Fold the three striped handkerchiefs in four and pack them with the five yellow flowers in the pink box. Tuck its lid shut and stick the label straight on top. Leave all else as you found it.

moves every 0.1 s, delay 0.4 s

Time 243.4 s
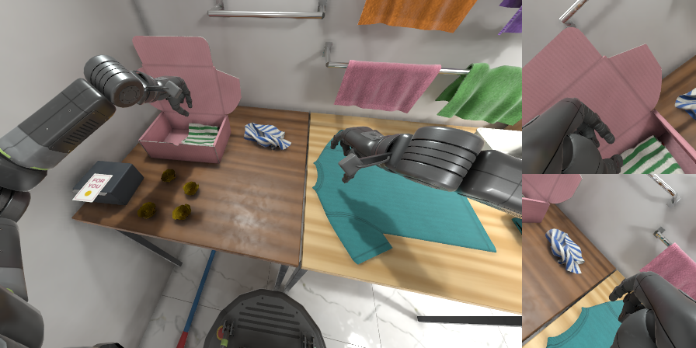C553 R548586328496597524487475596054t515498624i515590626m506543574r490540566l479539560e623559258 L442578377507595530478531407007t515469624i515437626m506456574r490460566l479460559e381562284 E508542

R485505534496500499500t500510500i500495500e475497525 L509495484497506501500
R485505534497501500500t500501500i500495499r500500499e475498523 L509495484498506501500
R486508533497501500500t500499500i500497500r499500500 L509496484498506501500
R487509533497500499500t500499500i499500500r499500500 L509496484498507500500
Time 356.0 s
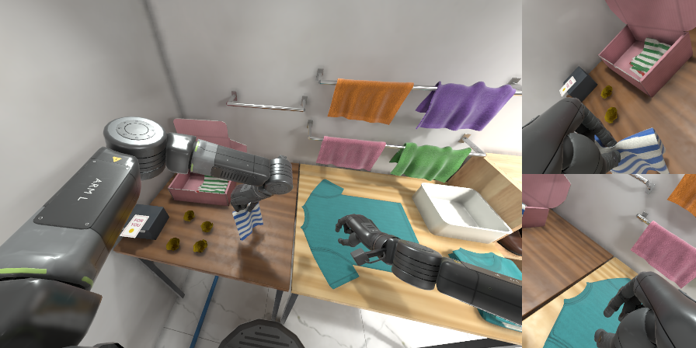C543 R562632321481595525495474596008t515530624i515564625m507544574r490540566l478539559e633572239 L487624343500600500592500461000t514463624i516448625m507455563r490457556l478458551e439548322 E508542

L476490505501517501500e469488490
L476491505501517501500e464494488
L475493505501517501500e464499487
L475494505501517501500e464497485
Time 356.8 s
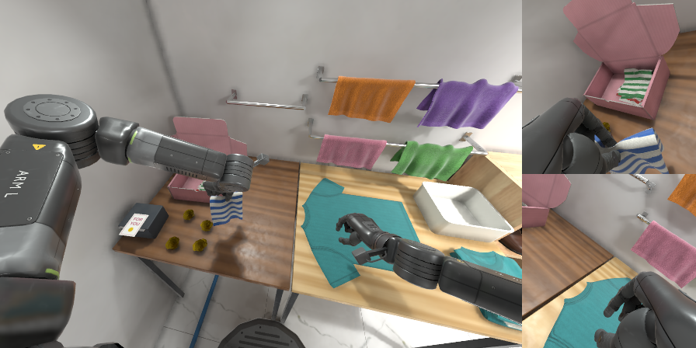C544 R563632321481595524495474596008t515530624i515564625m507544574r490540566l478539559e633571239 L469616348497600503565504424000t514463624i517448625m507455563r490457556l478458551e415538316 E508542

L476499512501517500500
L476499514501517500500
L476499516502517500500e468511474
L476499517502517500500e470516474
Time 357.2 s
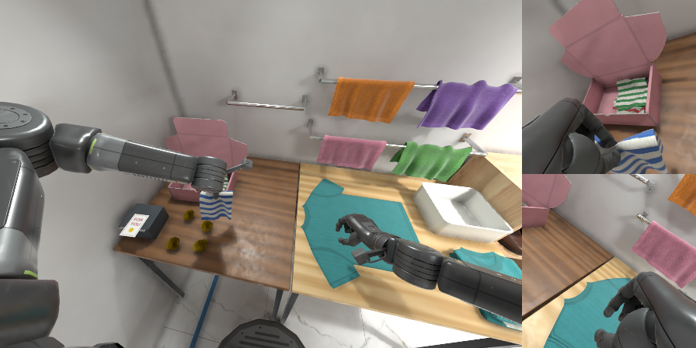C543 R563632321481595524495474596008t515530624i515564625m507544574r490540566l478539559e633572239 L460616351498600505545505411000t514463624i517448625m507455563r490457556l478458551e401538309 E508542

L477500518501517500500
L477500519501517500500
L478501519501517500500
L479500518501516500500
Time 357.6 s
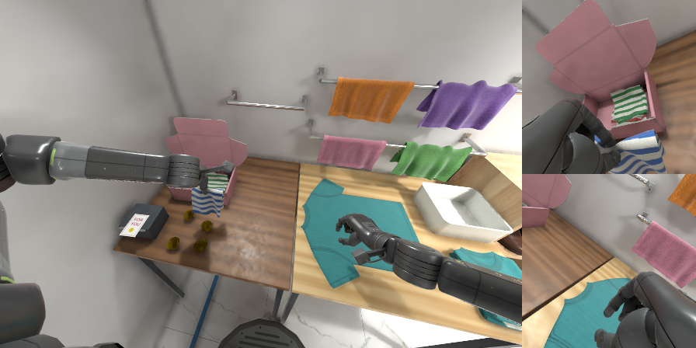C543 R563632321481595525495474596008t515530624i515564625m507544574r490540566l478539559e634572239 L451616357499600507523507403000t514463624i517448625m507455563r490457556l478458551e389540300 E508542

L483500515501513500500e491505489
L488499511501509500500e494507493
L493500506501505500500
hold
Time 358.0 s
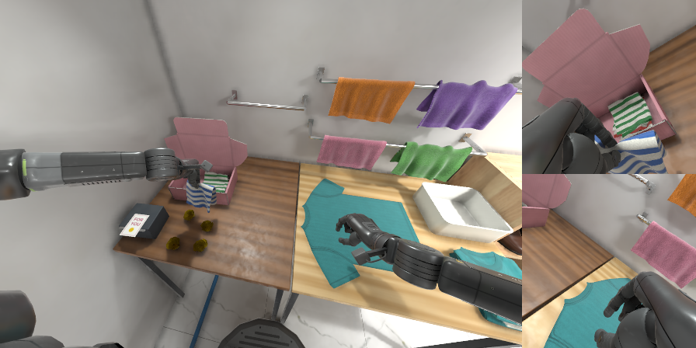C543 R563632321481595525495474596008t515530624i515564625m507544574r490540566l478539559e634572239 L442616364500600508500508400000t515463624i517448625m507455563r490457556l478458551e381544292 E508542

hold
hold
hold
hold
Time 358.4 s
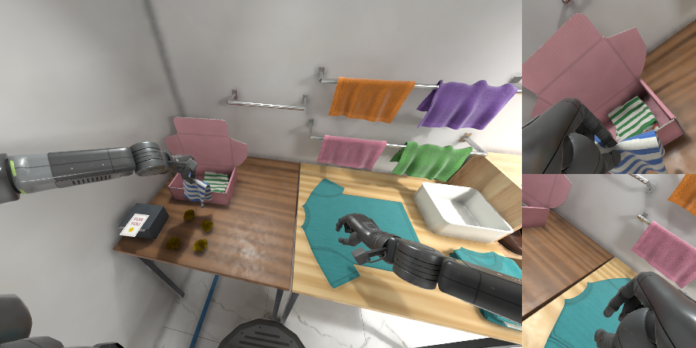C543 R563632321481595525495474596008t515530624i515564625m507544574r490540566l478539559e634572239 L437616369501600509486509401000t515463624i517448625m507455563r490457556l478458551e379546288 E508542

L501499500
hold
hold
hold
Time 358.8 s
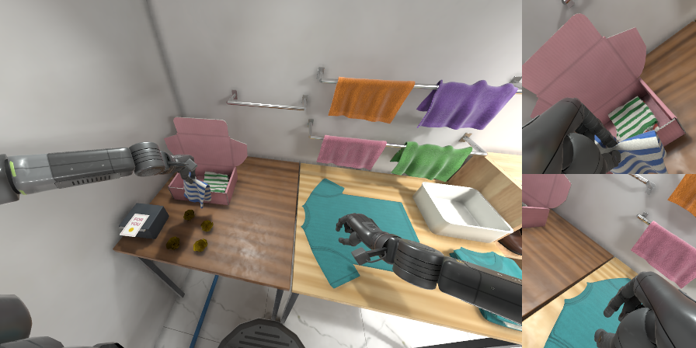C543 R563632321481595525495474596008t515530624i515564625m507544574r490540566l478539559e634572239 L437616369501600509485509401000t515463624i517448625m507455563r490457556l478458551e378546288 E508542

L501499499
hold
hold
L500499500
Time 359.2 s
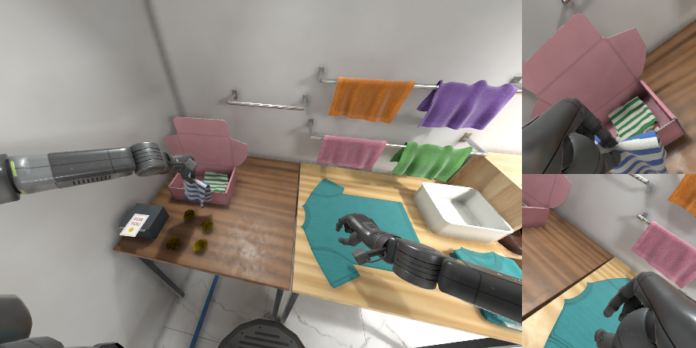C543 R563632321481595525495474596008t515530624i515564625m507544574r490540566l478539559e634572239 L437616370501600509486509401000t515463624i517448625m507455563r490457556l478458551e378546288 E508542

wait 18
L501500503
L501501507
L501503511
L501504514
L502506516
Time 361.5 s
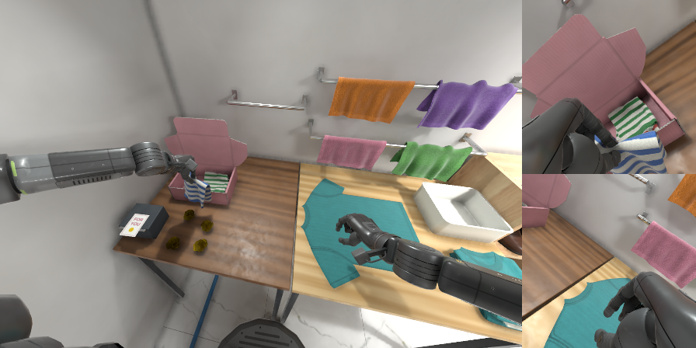C543 R563632321481595525495474596008t515530624i515564625m507544574r490540566l478539559e634572239 L437616370501600509486509401000t515463624i517448625m507455563r490457556l478458551e379546289 E508542

L502506517
L502507517500500500500
L501508516
L501509516
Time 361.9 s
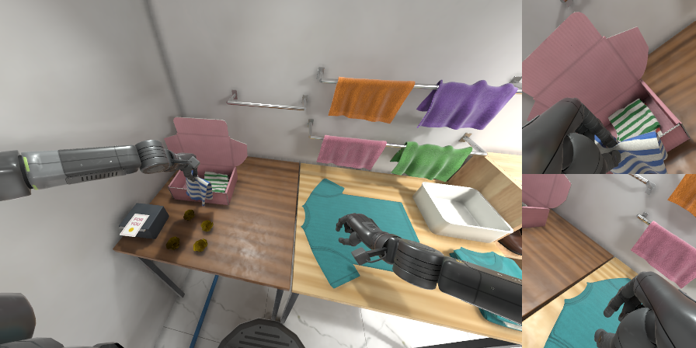C543 R563632321481595525495474596008t515530624i515564625m507544574r490540566l478539559e634572239 L437618374501600509486509401000t515463624i517448625m507455563r490457556l478458551e381546291 E508542

L501508515
L502508514
L502509513
L502510513
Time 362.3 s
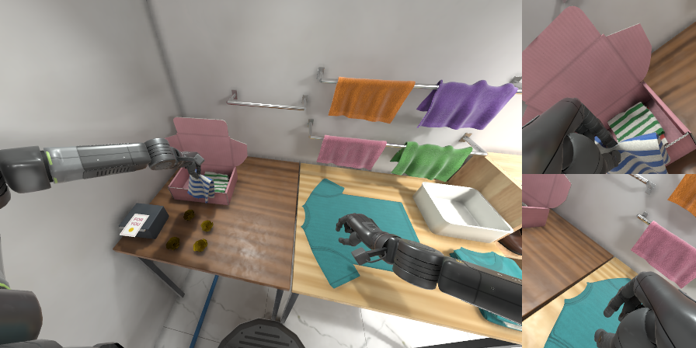C544 R563632321481595525495474596008t515530624i515564625m507544574r490540566l478539559e634572239 L438621381501600508485509401000t515463624i517448625m507455563r490457556l478458551e385547296 E508542

L502510512
L501511512e512504511
L501512511
L501513511
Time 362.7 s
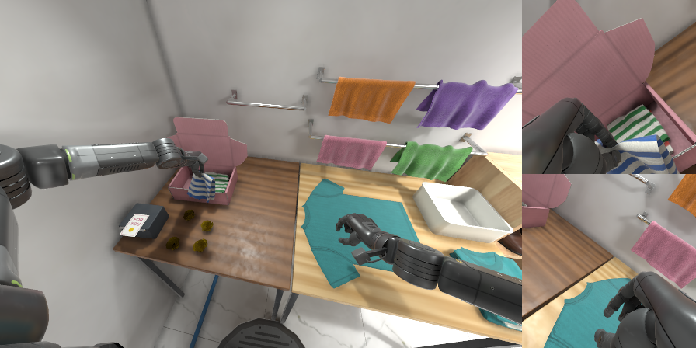C544 R563632321481595525495474596008t515530624i515564625m507544574r490540566l478539559e634572239 L439625387501600508485509401000t515463624i517448625m507455563r490457556l478458551e389549301 E508542

L502514510
L501515510
L501515510
L501515509
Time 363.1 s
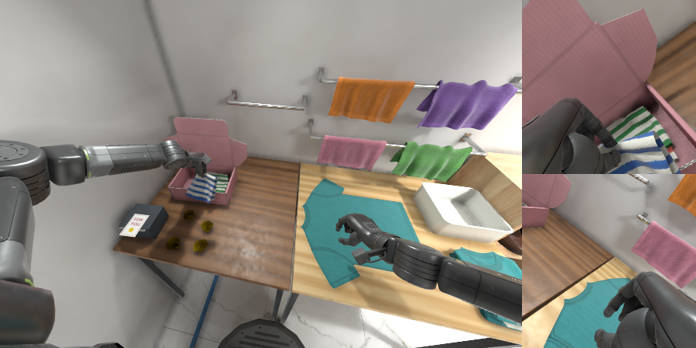C544 R563632321481595525495474596008t515530624i515564625m507544574r490540566l478539559e634572239 L440630392501600509485509401000t515463624i517448625m507455563r490457556l478458551e393550305 E508542

L502514509
L501514510
L501515510501500500500
L501515509503500499500
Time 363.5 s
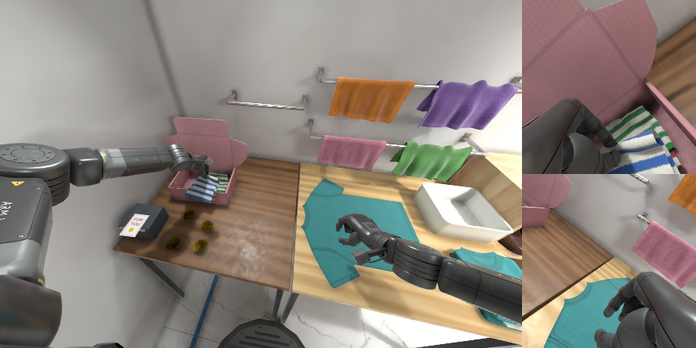C544 R563632321481595524495474596008t515530624i515564625m507544574r490540566l478539559e634572239 L440637396501600508485509401000t515463624i517448625m507455563r490457556l478458551e398554308 E508542

L501515508504500499500
L501515509505500499500
L501515509505500500500
L501514509505500500500
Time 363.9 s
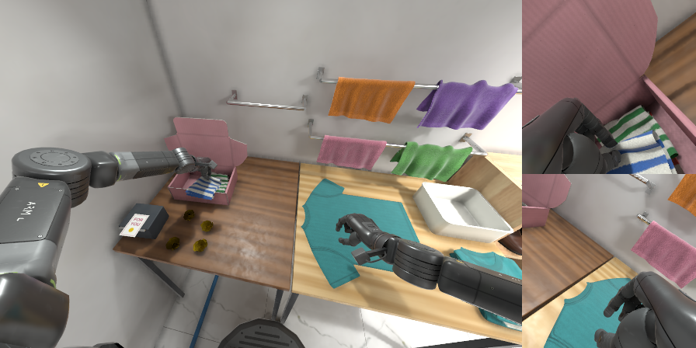C544 R563632321481595524495474596008t515530624i515564625m507544574r490540566l478539559e634572239 L441643400501600509485509401000t515463624i517448625m507455563r490457556l478458551e403559311 E508542

L502512509507500499500
L501510510509500499500
L501510510512500498500
L502507510513500498500
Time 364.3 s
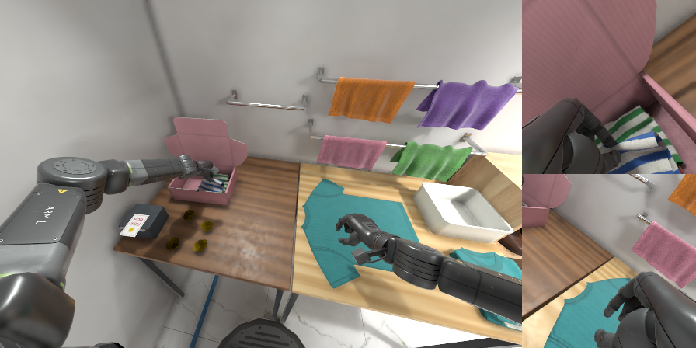C544 R563632321481595524495474596008t515530624i515564625m507544574r490540566l478539559e634572239 L441650404502599515485515402000t515463624i517448625m507455563r490457556l478458551e406565312 E508542

L501506509513500498500
L501503508513500498500
L500502505512500499500
L500500503510500499500
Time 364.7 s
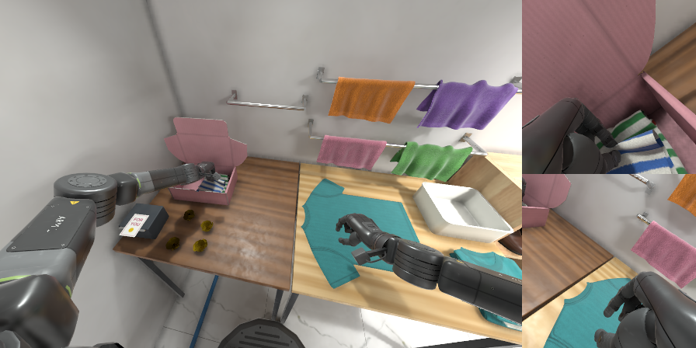C544 R563632321481595524495474596008t515530624i515564625m507544574r490540566l478539559e633572238 L443654409504596527486527405000t515463624i517448625m507455563r490457556l478458551e408574311 E508542

L499499502507500499500
L499499501
L499499500502500500500
hold
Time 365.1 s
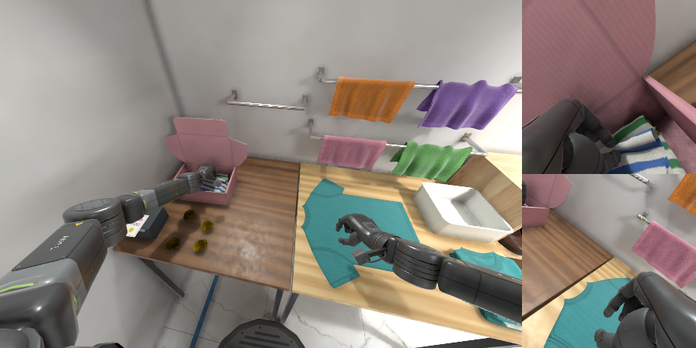C544 R563632321481595524495474596008t515530624i515564625m507544574r490540566l478539559e634572239 L443655412506591542486542410000t515463624i517448625m507455563r490457556l478458551e408588305 E508542

hold
hold
hold
L501499500
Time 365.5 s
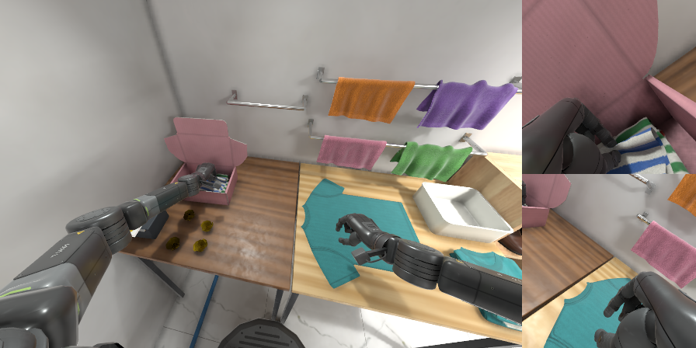C544 R563632321481595524495474596008t515530624i515564625m507544574r490540566l478539559e634572239 L443656413507588546487547413000t515463624i517448625m507455563r490457556l478458551e409593303 E508542

L501498501501499500500
L501498502
L500498502
L500498503501500500500
L500498503
hold
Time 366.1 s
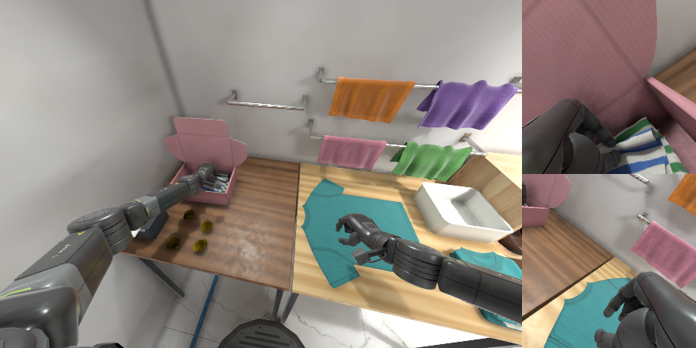C544 R563632321481595524495474596008t515530624i515564625m507544574r490540566l478539559e634572239 L443655413507588547487547413000t515463624i517448625m507455563r490457556l478458551e410594303 E508542

hold
hold
hold
hold
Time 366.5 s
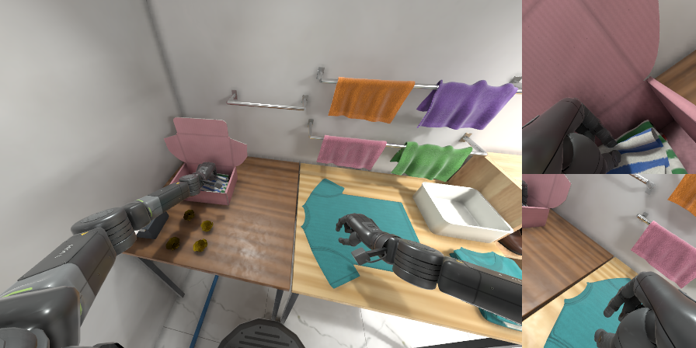C544 R563632321481595524495474596008t515530624i515564625m507544574r490540566l478539559e633572239 L443655415507588548488548413000t515463624i517448625m507455563r490457556l478458551e411595303 E508542

L500498498t501494498i501505498m500500502r500501502l500501501
L500496498t501501500i500496500m500501505r500502506l501502505
L499495498501500500500t501506500i499490500m500503508r500501506l500501506
L499495498t501507500i499490500m500501508r500502508l501501507
L498496498t500506500
L499496498m500499503l501501503
Lt500501500m500500502
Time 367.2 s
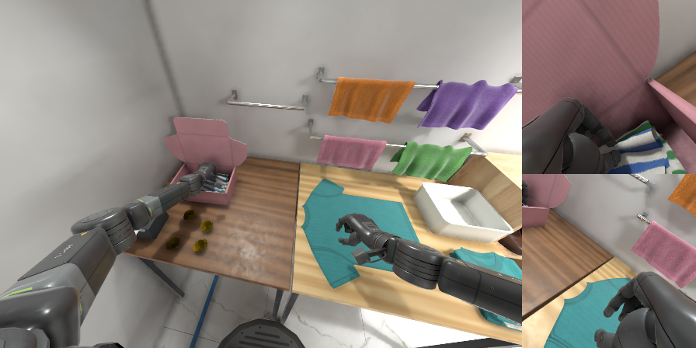C544 R563632321481595524495474596008t515530624i515564625m507544574r490540566l478539559e633572239 L443655414507588548487548413000t515462624i517447625m507455565r490458558l478459552e411594303 E508542

hold
hold
L500492499499500499500
L500485497497501500500e489478507
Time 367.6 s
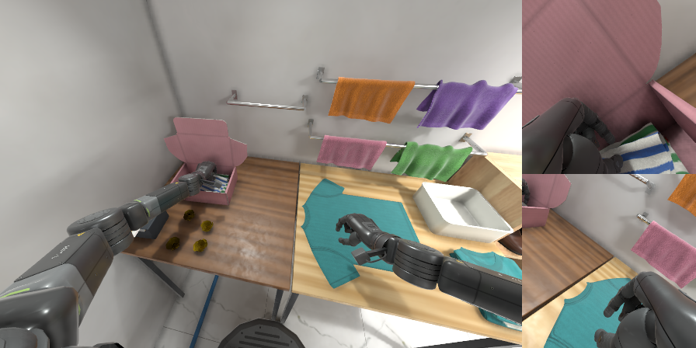C544 R563632321481595524495474596008t515530624i515564625m507544574r490540566l478539559e634572239 L443653414507587548488549414007t515469624i516438625m507456573r490460566l479461559e409594302 E508542

L498477495495501500500e483464509
L496474492492500501500e481458509
L496471489492501501500e480458506
L496471486492502501500
L495471483492502501500
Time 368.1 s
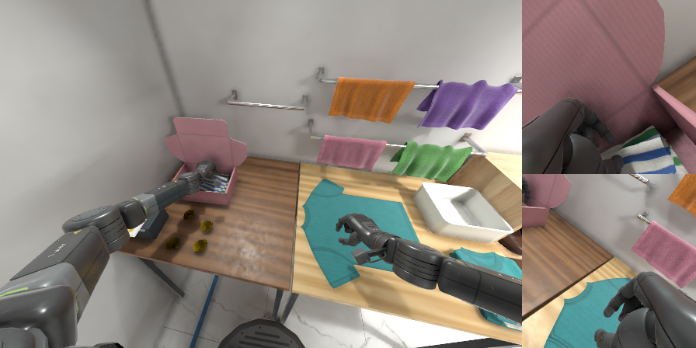C544 R563632321481595524495474596008t515530624i515564625m507544574r490540566l478539559e634572239 L443651414507588547487548413007t515470624i516437625m507457574r490460566l479461560e407591303 E508542

L494471482492502501500
L494473480493502501500
L493474479493503501500
L493476477493503501500
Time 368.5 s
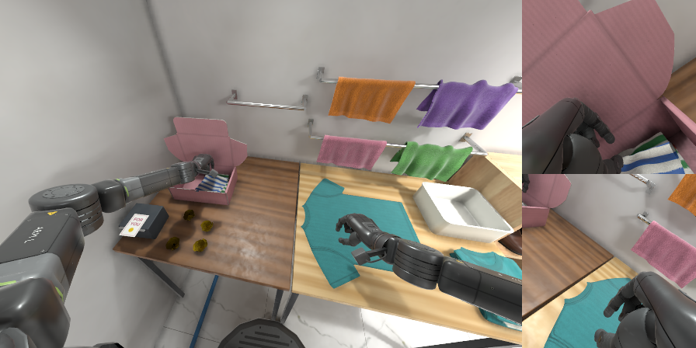C544 R563632321481595524495474596008t515530624i515564625m507544574r490540566l478539559e634572238 L442641410507592538486539409007t515470624i516437625m507457574r490460566l479461560e400575306 E508542

L493477478493503501500
L494483480494502501500
L495487485496501501500
L497493491
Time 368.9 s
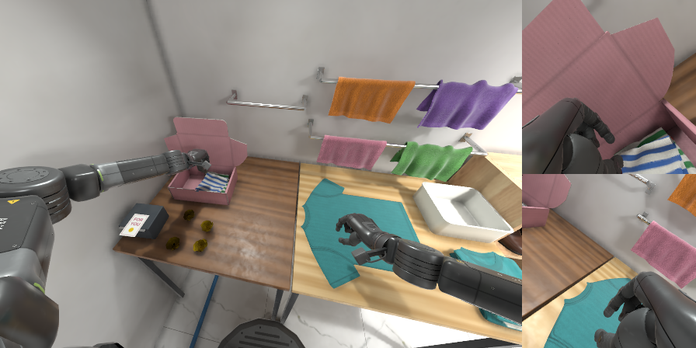C544 R563632321481595524495474596008t515530624i515564625m507544574r490540566l478539559e634572239 L439630402506596529483529406007t515470624i516437625m507457574r490460566l479461560e393562303 E508542

hold
hold
hold
L503499500500503501500t499506500i499493500
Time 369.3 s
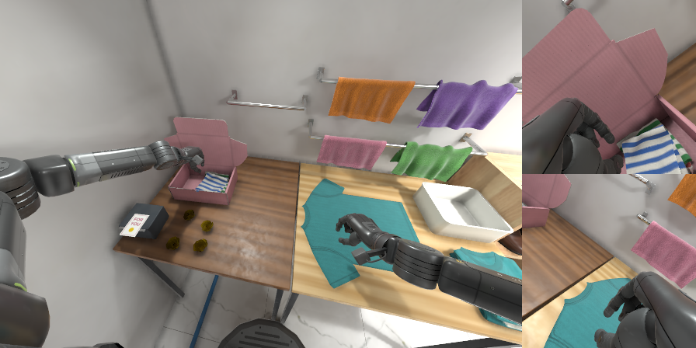C543 R563632321481595525495474596008t515530624i515564625m507544574r490540566l478539559e634572239 L437624394505598521480522405007t515470624i516437625m507457574r490460566l479461560e388555299 E508542

L505500499500507502500
L508501499500512504500t500506500e506491506
L511502499500515505500i500498500
L513502499500517506500
L513504498500517506500
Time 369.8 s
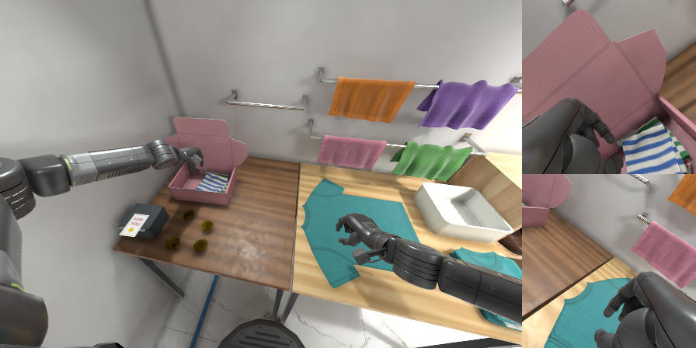C544 R563632321481595524495474596008t515530624i515564625m507544574r490540566l478539559e634572239 L437623393505598521478521405009t515471624i515436625m507456574r490460566l479461560e387554299 E508542

L512504499501517506500
L512504499501518506500e506505505
L513504499501518506500e504512503
L513505498500518506500e504516503
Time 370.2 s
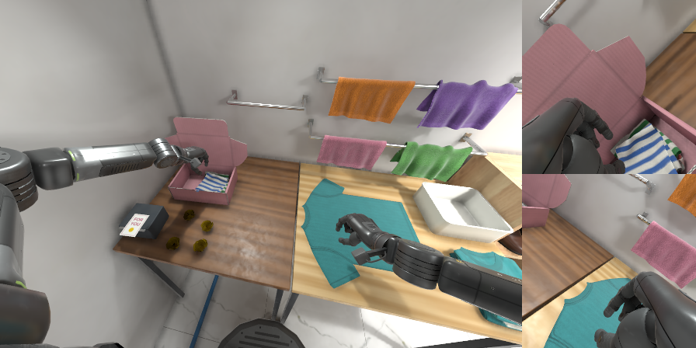C544 R563632321481595525495474596008t515530624i515564625m507544574r490540566l478539559e634572239 L441624393503598520460519411018t515476624i515430625m507456574r490460566l479461560e390551302 E508542

L513505498501519506500e506515505
L513505499501519506500
L512505499501518506500
L512506498500518506500
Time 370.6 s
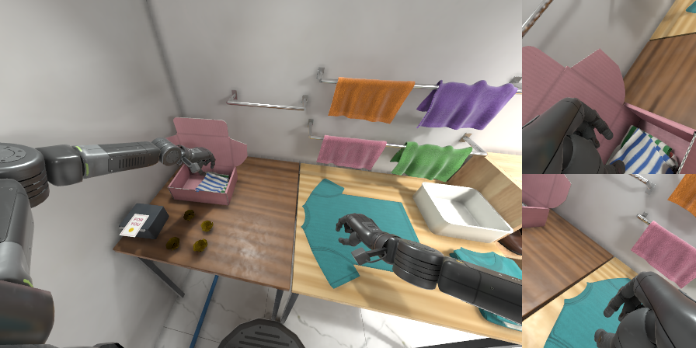C543 R563632321481595525495474596008t515530624i515564625m507544574r490540566l478539559e634572239 L445627393499598520438516423018t515476624i515430625m507456574r490460566l479461560e393552304 E508542

L512506498501518505500
L512506499503518505500
L511507499504518504500
L511507499504519503500
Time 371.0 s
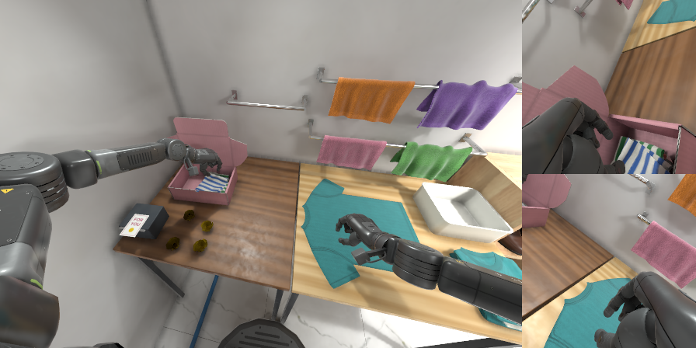C544 R563632321481595524495474596008t515530624i515564625m507544574r490540566l478539559e634572239 L450629393497598522420510441018t515476624i515430625m507456574r490460566l479461560e396558306 E508542

L511508499504519503500
L511508499505518503500
L510509499505518503500
L510509498504518503500
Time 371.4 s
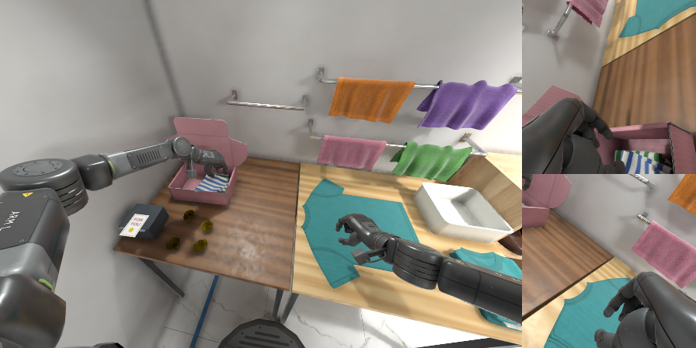C544 R563632321481595524495474596008t515530624i515564625m507544574r490540566l478539559e634572239 L455632393496597525407506463018t515476624i515430625m507456574r490460566l479461560e400563308 E508542

L510509499504518503500e516508507
L510509499504516503500e516506507
L508507500503513502500
L506504499502510501500
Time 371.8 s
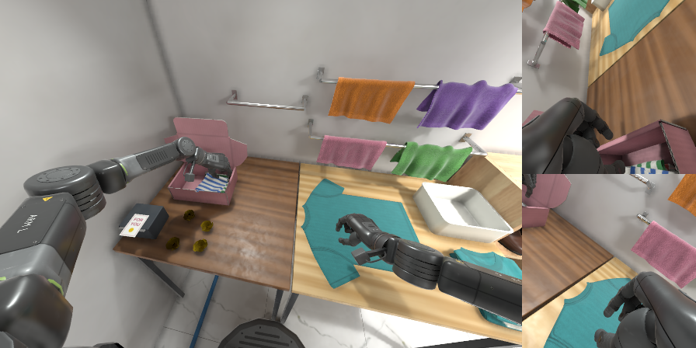C544 R563632321481595524495474596008t515530624i515564625m507544574r490540566l478539559e633572239 L459635393499595532401504487018t515476624i515430625m507456574r490460566l479461560e404569310 E508542

L502502499501506501500
hold
hold
hold
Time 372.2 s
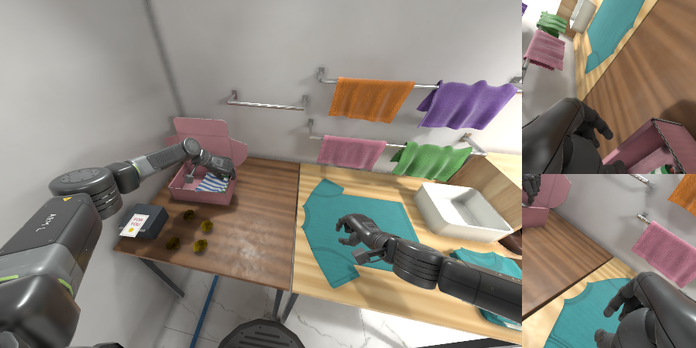C544 R563632321481595525495474596008t515530624i515564625m507544574r490540566l478539559e633572239 L464639393504593536400500509018t515476624i515430625m507456574r490460566l479461560e410572313 E508542

hold
hold
hold
L499498499
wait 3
L499502500t500498500i500503500
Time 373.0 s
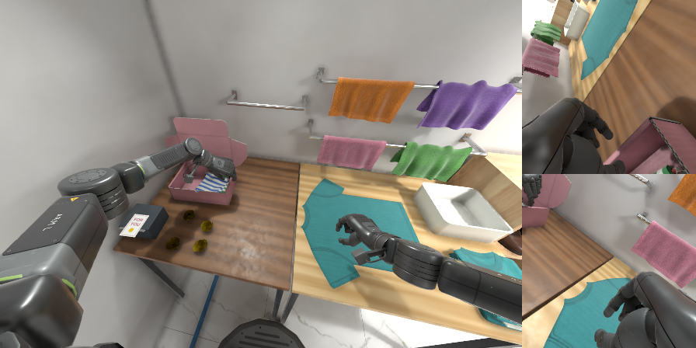C544 R563632321481595524495474596008t515530624i515564625m507544574r490540566l478539559e633572239 L464640393505593537401499515018t515476624i515430625m507456574r490460566l479461560e412573313 E508542

L500505500i500502500
L501509500t501493499i501506499m500500498r500499498l500500498
L501511501501500499500t500497500i500502500m499500500r501500500l501500500
L500512501t500498500i500503499l501500500
L500512501t499501501i499499501m500500501r500500501l500500501
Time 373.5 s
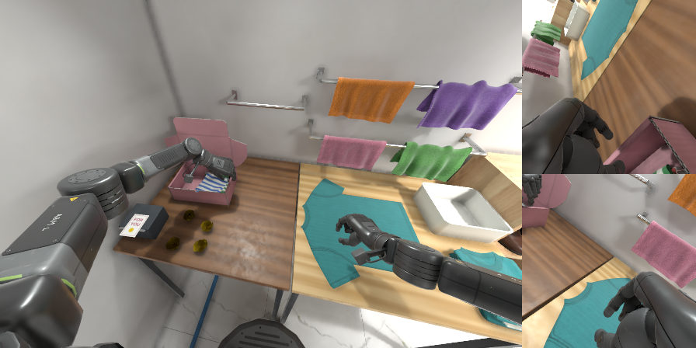C544 R563632321481595524495474596008t515530624i515564625m507544574r490540566l478539559e633572239 L464640393505593537401499515017t515476624i515431625m507456574r490460566l479461560e412573313 E508542

L500510501t499500500i500501500
L500507501t500495499i500506499m500500498r499500498l500500499
L500503500t500499500i499500500m500500501r500500501l501500500
Lt500501500i499498500m500500501r500500501l501500500
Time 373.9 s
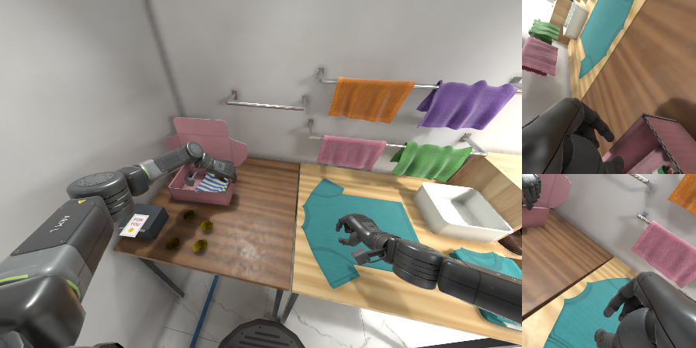C544 R563632321481595524495474596008t515530624i515564625m507544574r490540566l478539559e633572239 L464645394505593537401500515011t516472624i516435625m506457574r491460566l479461559e414576313 E508542

Lt500503501r500500501l500500501
Li500499500
hold
Lt500494500i500504500
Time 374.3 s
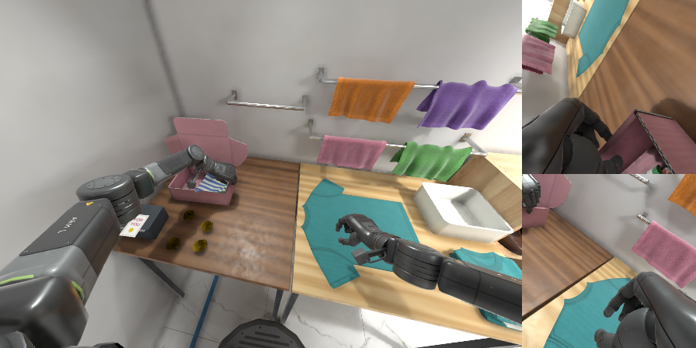C544 R563632321481595524495474596008t515530624i515564625m507544574r490540566l478539559e633572238 L464648394505593537401500515007t515470624i515438625m506457573r490460565l479461559e417578313 E508542

hold
Li500504500
Lt500495500i501504500
Lt500496500i501504500
Lt500496500i501505500
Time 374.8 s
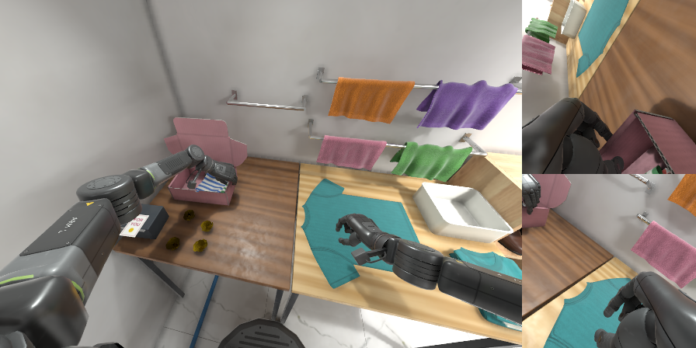C544 R563632321481595524495474596008t515530624i515564625m507544574r490540566l478539559e633572239 L465648394505593537401500515008t515470625i515436625m506457574r490460566l479461560e417578314 E508542

Lt500495500i500499500
Lt500499500i500501500
Lt500496498i500506498m500500499r500500499l500500499
Lt500493497i501511497m500500497r500500497l501500497
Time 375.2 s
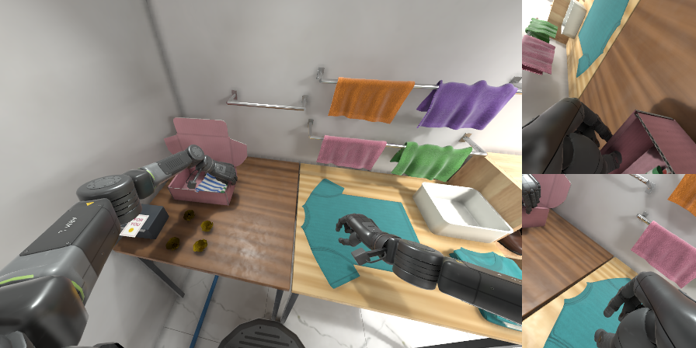C544 R563632321481595524495474596008t515530624i515564625m507544574r490540566l478539559e633572239 L465648394505593537401500515000t515464624i516440626m506457574r490460566l479461560e417578314 E508542

Lt501491496i502512496
Li502510497m500500497r500500497l501499497
Lt501490497m500500497r500500497l501500497
Lm500500497
Lm500500497r500500497l500500498
L500499499
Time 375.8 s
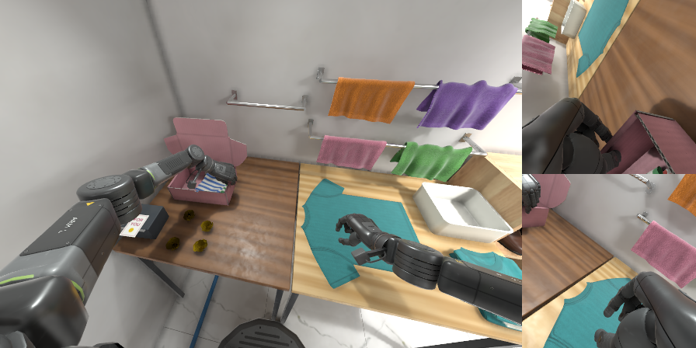C544 R563632321481595524495474596008t515530624i515564625m507544574r490540566l478539559e633572239 L465648394505593537401500515000t515463624i516442625m506456572r490460563l479461557e417578314 E508542

L504499497m500500497r500499497l500500498
L508499495
L514499493m500500497r500499498l500499498
L518499491
L521499490m500499498r500499499e499496501
